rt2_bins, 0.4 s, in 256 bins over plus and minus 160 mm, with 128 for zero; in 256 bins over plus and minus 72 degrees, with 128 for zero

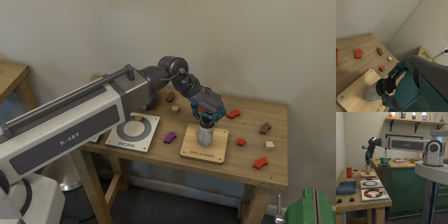R 378 -533 149, 1 2 -100, -7 -100 -2, 42, tips 15 19 122, 24 76 123, 7 76 123, -8 31 78, -18 33 70. Base. Camera -318 -426 883, 70 2 -71, 0 -100 -2

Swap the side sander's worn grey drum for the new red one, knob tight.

0 128 128 129 127 129 66 161 129 130 128 127 125 128 128 125 128 128 128 128 128 128 128 128 128 128
